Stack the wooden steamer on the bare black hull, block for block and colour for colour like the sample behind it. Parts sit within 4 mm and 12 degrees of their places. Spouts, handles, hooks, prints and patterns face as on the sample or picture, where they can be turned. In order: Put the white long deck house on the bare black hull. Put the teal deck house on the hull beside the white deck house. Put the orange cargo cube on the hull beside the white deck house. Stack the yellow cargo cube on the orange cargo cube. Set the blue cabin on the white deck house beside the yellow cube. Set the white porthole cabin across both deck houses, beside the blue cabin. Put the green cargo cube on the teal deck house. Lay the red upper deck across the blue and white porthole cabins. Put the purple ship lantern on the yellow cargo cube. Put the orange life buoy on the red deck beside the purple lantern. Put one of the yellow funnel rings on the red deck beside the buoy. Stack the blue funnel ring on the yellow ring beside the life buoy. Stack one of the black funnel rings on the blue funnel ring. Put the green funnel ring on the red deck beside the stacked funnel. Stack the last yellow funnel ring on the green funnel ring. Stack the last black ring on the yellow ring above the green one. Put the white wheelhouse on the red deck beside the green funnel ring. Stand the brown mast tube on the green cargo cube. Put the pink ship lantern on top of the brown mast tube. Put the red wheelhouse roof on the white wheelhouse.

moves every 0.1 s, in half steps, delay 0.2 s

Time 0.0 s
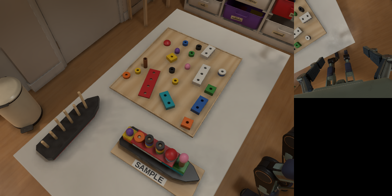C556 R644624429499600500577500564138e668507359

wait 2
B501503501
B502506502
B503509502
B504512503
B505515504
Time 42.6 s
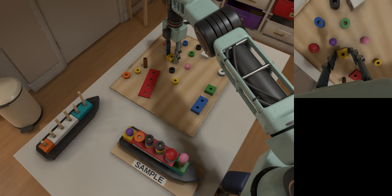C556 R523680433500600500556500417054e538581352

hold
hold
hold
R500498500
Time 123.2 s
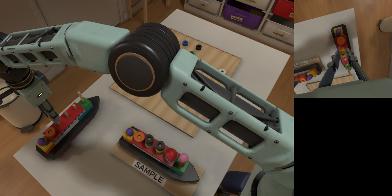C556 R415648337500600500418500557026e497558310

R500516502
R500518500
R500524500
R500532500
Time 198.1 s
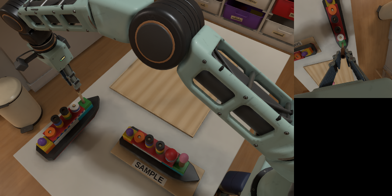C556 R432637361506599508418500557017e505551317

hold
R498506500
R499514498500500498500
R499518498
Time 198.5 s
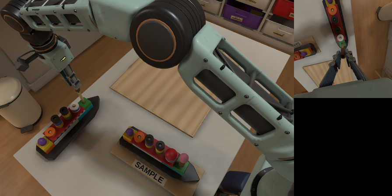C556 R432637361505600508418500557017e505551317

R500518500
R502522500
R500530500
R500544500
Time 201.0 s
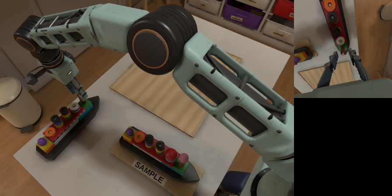C556 R432647361506599509418500557042e505554318

R555486528498504500500
R577504540498508501500
R585514546498512501500
R591520547498514501500
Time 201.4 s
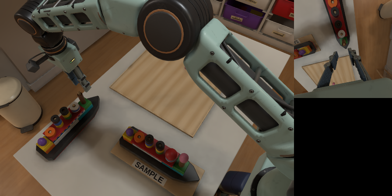C556 R441641366506600508419500558042e513545321

R593522548498514501500
R595520550498514501500
R593520550498514501500
R593520548498516501500
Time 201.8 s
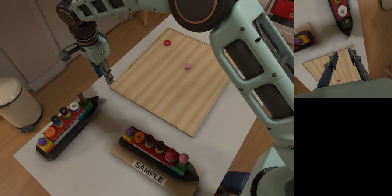C556 R461646377505600506425500566042e524539327

R589520547498516501500
R593520548498514501500
R593520548500514502500
R591520547500514502500
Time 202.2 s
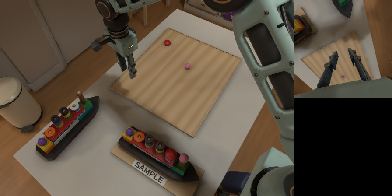C556 R484651389504600503434500575041e535537333

R593520548498516501500
R591522547498516501500
R591522549500514502500
R591520549500514502500
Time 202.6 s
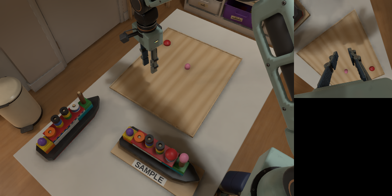C556 R504655399502600501444500583041e545538338

R591520547500514502500
R593522548500514502500
R591522549500512502500
R582530543500508502500
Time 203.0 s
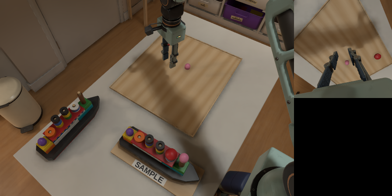C556 R522660409501600501452500587042e556542344

R566540535500504500500
R544542523500502500500
R522536512
R507522504
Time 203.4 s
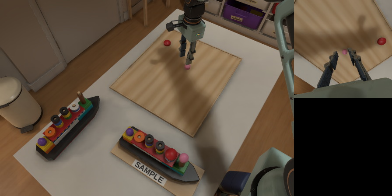C556 R539667418500600500456500590041e563550349

hold
R500502500
hold
hold
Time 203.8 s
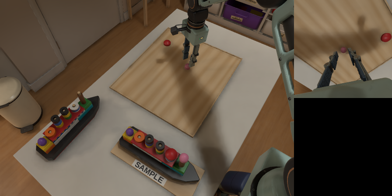C556 R540671419500600500457500590042e563552350

R500510502
R501522504
R501534502
R501536502
R500534500
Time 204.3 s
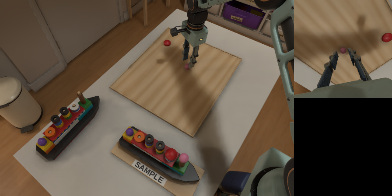C556 R540675419500600500457500590042e563555351

R500522500
R500510500
hold
R500500500
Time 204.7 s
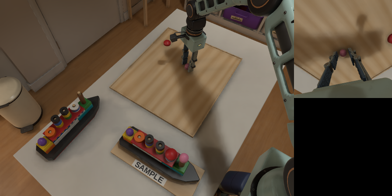C556 R540680419500600500457500590042e563558352

hold
R500500500500500500470
hold
hold
hold
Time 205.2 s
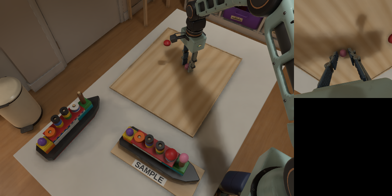C556 R540681419500600500457500590030e563558352

hold
hold
R500498500
R500488500
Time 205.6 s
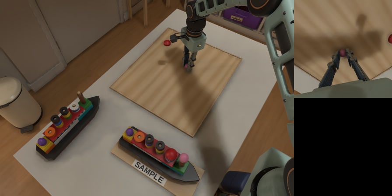C556 R540681419500600500457500590024e563558352

R498474500
R487460493
R471452483500498500500
R446454470500494500500
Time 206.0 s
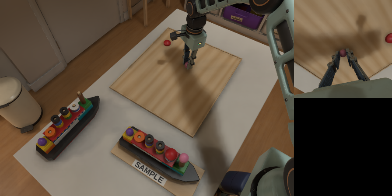C556 R539675419500600500457500590024e562554351

R423464460498492500500
R412470456498490500500
R412472456500486500500
R413472454500486500500
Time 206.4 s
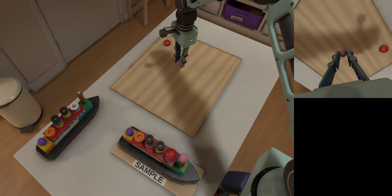C556 R522666409500600500450500587024e555546346

R413472454500486500500
R411474453498486500500
R411474453498486500500
R411474453500486500500
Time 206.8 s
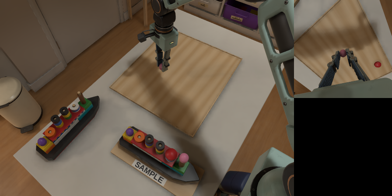C556 R505661400500600500442500582024e546541341

R413472454500486502500
R415472454500486502500
R410474455500486500500
R409474453500486500500
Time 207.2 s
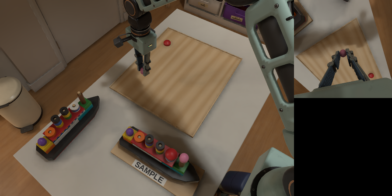C556 R483654389500600500433500574024e537539335

R413474454500486500500
R413474454500486502500
R412474456500486502500
R412474456500486500500
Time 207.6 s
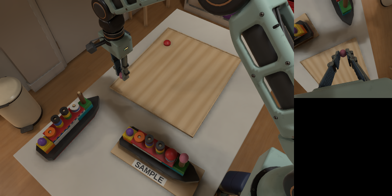C556 R466649379500600500426500567024e528540331

R413474454500486500500
R411476453500488500500
R414478456500490500500
R425486461
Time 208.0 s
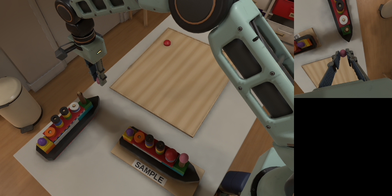C556 R446643369500600500419500559024e517545326

R438494468500496502500
R462508480
R482516491
R495514497
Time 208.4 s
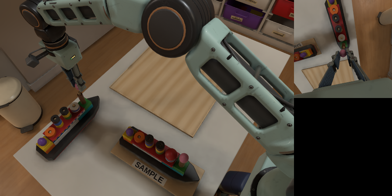C556 R433642362500600500417500556024e509552322

R498504500
hold
hold
R500510500
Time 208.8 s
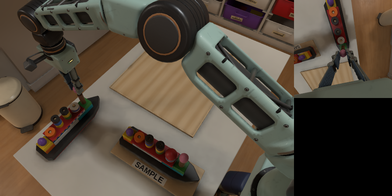C556 R432643361500600500417500556024e508553322

R500516502
R500520502
R500520500
R500520500
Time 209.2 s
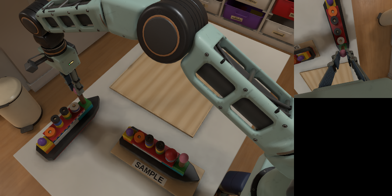C556 R432646362500600499417500556024e507554322

R500518500
R500520500
R500506500502502500500
hold
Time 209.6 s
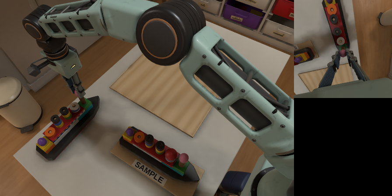C556 R432650362500600499417500556024e507556323

hold
R500500502500500500515
hold
hold
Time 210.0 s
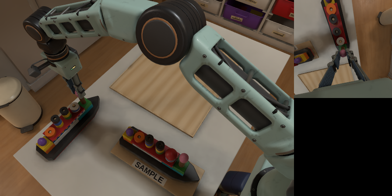C556 R432650362500600500418499557026e507555322

R500500500
R500498500
R500490500
R500480500
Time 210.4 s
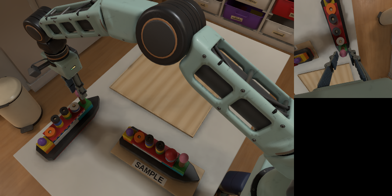C556 R432649362500600500418499557040e507555322

R500468500
R500460500
R500464500
R500474500
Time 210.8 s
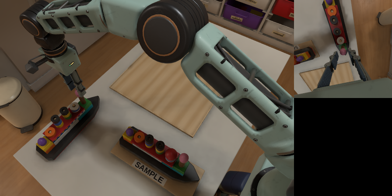C556 R432643362499600500418499557039e508552322

R500488500
hold
hold
hold
